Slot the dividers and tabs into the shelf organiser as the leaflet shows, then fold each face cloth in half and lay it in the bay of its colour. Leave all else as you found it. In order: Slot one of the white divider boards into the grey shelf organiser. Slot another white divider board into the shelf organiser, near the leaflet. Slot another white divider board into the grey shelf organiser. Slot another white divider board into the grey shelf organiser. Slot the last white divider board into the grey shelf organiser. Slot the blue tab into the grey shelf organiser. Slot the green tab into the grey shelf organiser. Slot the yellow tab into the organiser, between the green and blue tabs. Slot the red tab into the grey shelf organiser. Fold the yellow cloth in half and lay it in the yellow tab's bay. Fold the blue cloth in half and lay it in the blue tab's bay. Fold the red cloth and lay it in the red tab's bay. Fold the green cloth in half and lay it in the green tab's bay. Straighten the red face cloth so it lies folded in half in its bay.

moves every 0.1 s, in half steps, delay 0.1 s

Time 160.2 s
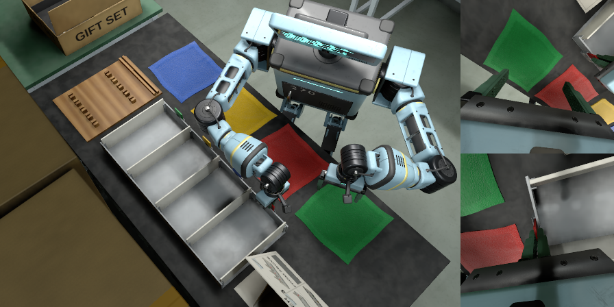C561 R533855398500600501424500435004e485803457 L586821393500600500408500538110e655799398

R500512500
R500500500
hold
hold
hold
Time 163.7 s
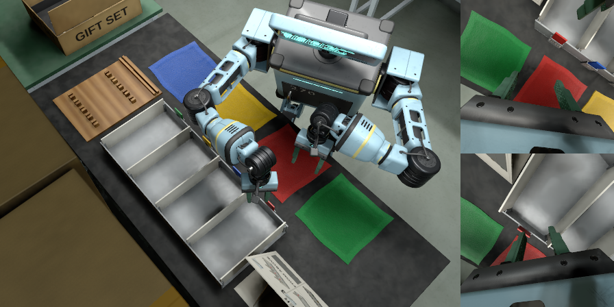C561 R520834395499599487400499502045e476795462 L561827421484595473414500552073e636786397

R487498500496528502500 L460508519495502503500
R486498502497528500505 L460508519496502502496
R488494503497528500500 L460508519496502502500
R488496503496528502500 L460508519498504503496
R488498503496528502500 L460508519496504505500
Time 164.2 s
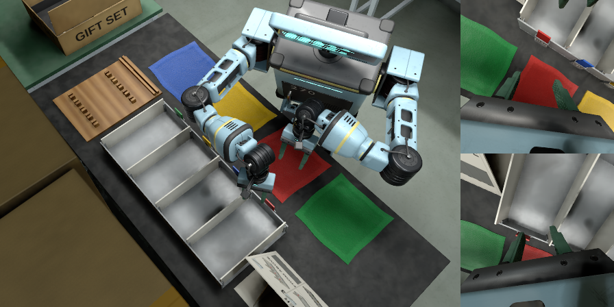C561 R517833395494599484404499528050e475794463 L550830426481594470416500554062e623786399

R488498503496528499504 L460508519495502503497
R488496503496526499500 L461508520496502502500e460494512
R488498503496524502500 L464508517496502502500
R490498503499520502500 L469506514498502503500
R492498501499516502500 L476506511499502502497
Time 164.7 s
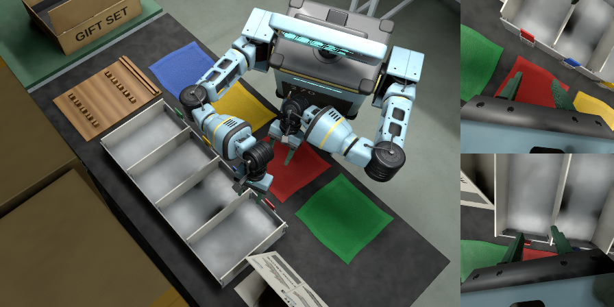C561 R514833396490598483413500550054e473794464 L540832431478592467417500555059e613786403

R494498501497514500500 L483504509499502502500
R497498500498510499503 L487502507
R497500500500504500500
hold
hold
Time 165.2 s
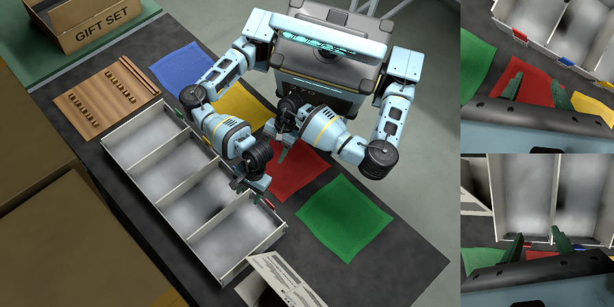C561 R513832396488598483417500556057e473794464 L537832432477591467417500556056e610786404

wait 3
B498499499
B490495494
B479490488
R499496507 B469485481
B460481476
